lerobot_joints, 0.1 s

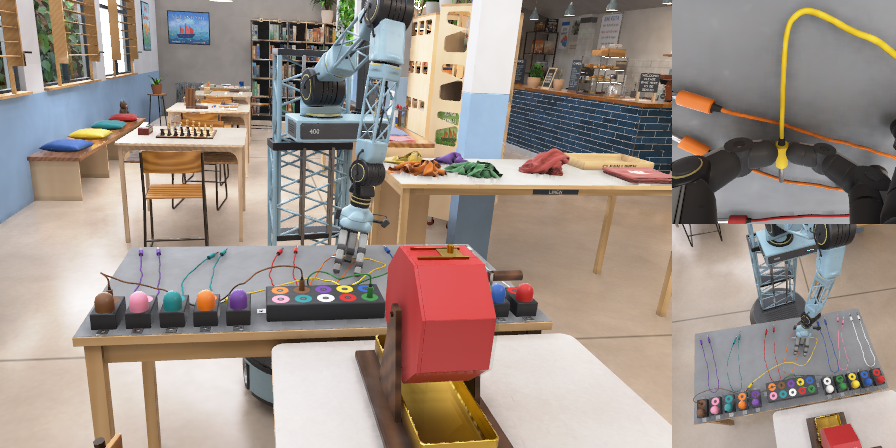R joints -9 56 -9 122 -21 5 44, 545 -42 14, -4 -17 -99, 95 -32 2, 7, tips 0 -18 157, 30 115 164, 0 12 160, -30 107 169. Torso joints 640. Base. Camera 1984 -549 614, -91 29 -31, 30 95 4
{"j1.pos": -9.2, "j2.pos": 56.2, "j3.pos": -9.4, "j4.pos": 122.5, "j5.pos": -21.4, "j6.pos": 4.7, "j7.pos": 43.6, "grip.pos": 5, "thumb_x.pos": 0.0, "thumb_y.pos": -18.3, "thumb_z.pos": 157.3, "index_x.pos": 30.3, "index_y.pos": 114.7, "index_z.pos": 164.3, "middle_x.pos": 0.0, "middle_y.pos": 12.2, "middle_z.pos": 159.6, "ring_x.pos": -30.3, "ring_y.pos": 107.3, "ring_z.pos": 169.5, "t1.pos": 639.9, "forward.pos": 0.0, "left.pos": 0.0, "turn_left.pos": 0.0}

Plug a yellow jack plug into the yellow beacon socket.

{"j1.pos": -8.6, "j2.pos": 54.1, "j3.pos": -8.9, "j4.pos": 123.2, "j5.pos": -21.4, "j6.pos": 6.4, "j7.pos": 43.0, "grip.pos": 0, "thumb_x.pos": 0.0, "thumb_y.pos": -13.9, "thumb_z.pos": 155.8, "index_x.pos": 30.3, "index_y.pos": 106.7, "index_z.pos": 169.2, "middle_x.pos": 0.0, "middle_y.pos": 5.0, "middle_z.pos": 156.0, "ring_x.pos": -30.3, "ring_y.pos": 99.3, "ring_z.pos": 174.5, "t1.pos": 639.9, "forward.pos": 0.0, "left.pos": 0.0, "turn_left.pos": 0.0}
